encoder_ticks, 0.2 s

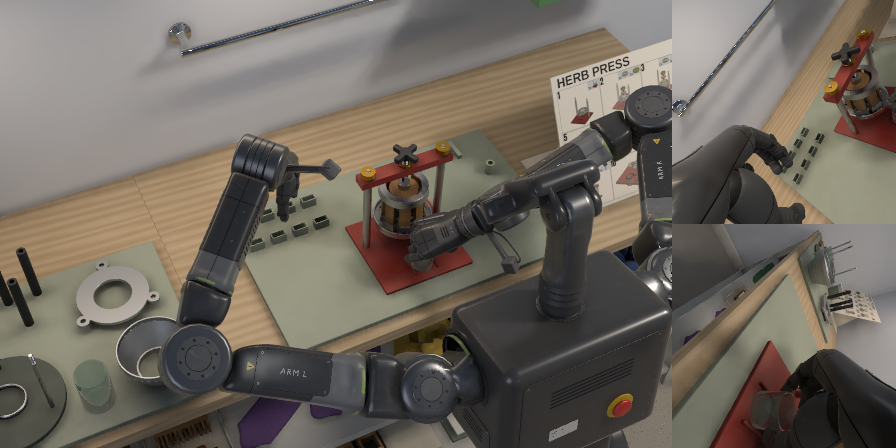R joints 113 34 -112 129 46 -40 21, 426 3 54, 51 0 -86, 3 100 1, 25, tips 15 18 124, 15 72 125, 6 45 65, -10 42 57, -22 41 52. L joints 138 66 -96 108 105 -77 15, 459 263 283, 0 0 -100, -87 50 0, 40, tips 15 -19 124, 24 -74 125, 6 -75 125, -10 -40 66, -22 -39 59. Torso joints 190. Base. Camera -571 635 1434, 61 -28 -74, -42 -91 -1
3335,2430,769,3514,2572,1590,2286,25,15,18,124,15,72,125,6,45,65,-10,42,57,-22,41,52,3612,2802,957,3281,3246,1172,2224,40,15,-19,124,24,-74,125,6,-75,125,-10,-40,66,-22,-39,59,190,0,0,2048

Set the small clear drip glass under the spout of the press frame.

3332,2430,768,3510,2569,1593,2285,10,16,27,123,16,64,124,6,45,65,-10,42,57,-21,41,53,3613,2802,957,3281,3246,1172,2224,40,16,-19,124,24,-74,125,6,-75,125,-10,-40,66,-21,-39,59,190,0,0,2048
